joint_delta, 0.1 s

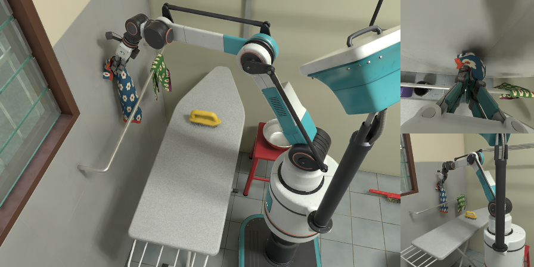R joints 26 36 95 10 61 -12, 815 -333 1261, 50 -7 -86, -26 -96 -7, 3. Torso joints 172. Camera 346 804 2213, 7 -64 -77, -100 -8 -3

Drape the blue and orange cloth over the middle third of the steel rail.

R500507561493513503503
